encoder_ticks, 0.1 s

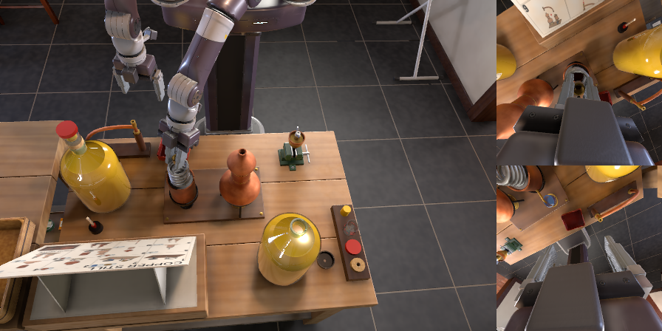R joints 17 14 30 118 0 18 0, 337 -277 1058, 0 0 -100, -30 -95 0, 94. L joints -39 60 20 50 0 30 0, 535 -192 997, 26 -21 -94, -63 -78 0, 22. Torso joints 861. Base. Camera 1039 -84 1813, -50 9 -86, 9 99 6
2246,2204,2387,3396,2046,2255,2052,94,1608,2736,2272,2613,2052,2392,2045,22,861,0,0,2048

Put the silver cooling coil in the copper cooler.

2246,2204,2387,3396,2046,2254,2052,94,1608,2743,2274,2610,2052,2386,2045,14,861,0,0,2048
